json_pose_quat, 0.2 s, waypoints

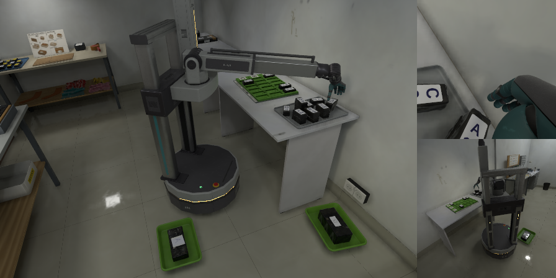R 872 258 828, -1 0 -100, 42 91 0, 93, tips 15 -12 121, 21 105 119, 4 107 122, -12 107 119, -28 103 97. Base. Camera 701 -1399 1587, -33 75 -57, 93 35 -8
{"arm": {"position": [0.872, 0.258, 0.828], "rotation": [0.004, -0.216, -0.976, 0.000], "gripper": 0.093, "thumb": [0.015, -0.012, 0.121], "index": [0.021, 0.105, 0.119], "middle": [0.004, 0.107, 0.122], "ring": [-0.012, 0.107, 0.119], "little": [-0.028, 0.103, 0.097]}, "base": [0.000, 0.000, 0.000]}

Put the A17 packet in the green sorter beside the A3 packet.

{"arm": {"position": [0.871, 0.259, 0.812], "ring": [-0.013, 0.107, 0.119], "little": [-0.028, 0.104, 0.098]}}
